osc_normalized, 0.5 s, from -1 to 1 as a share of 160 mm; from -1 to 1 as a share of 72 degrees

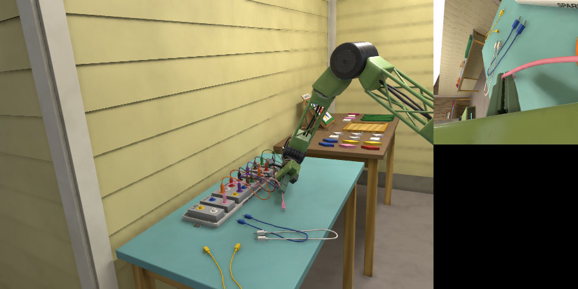R 810 -12 880, -10 91 -40, 70 -21 -68, 2. Base. Camera 356 1053 1400, 55 -80 -26, -83 -55 -8

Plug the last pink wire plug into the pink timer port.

[-0.013, 0.001, -0.158, -0.061, 0.108, 0.112, 1.00, 0.000, 0.000, 0.000]
